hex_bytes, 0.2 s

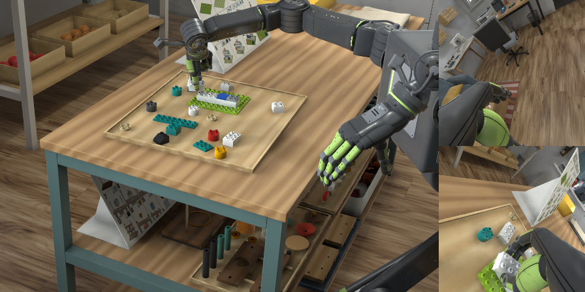R -32 842 1897, 14 99 0, -3 0 100, 26, tips 15 26 124, 24 66 125, 6 67 125, -10 42 56, -22 41 51. L 268 619 1040, 0 100 0, 98 0 19, 96, tips 15 12 123, 21 -106 124, 4 -106 125, -13 -107 122, -28 -104 102. Base. Camera 912, 2 49 87, 100 -4 0

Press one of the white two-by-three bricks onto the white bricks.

79B8138048218029B4E2F800800800800800800800800800800800800800800800800800800800800800000800800800800800800800800800800800800800800800800800800
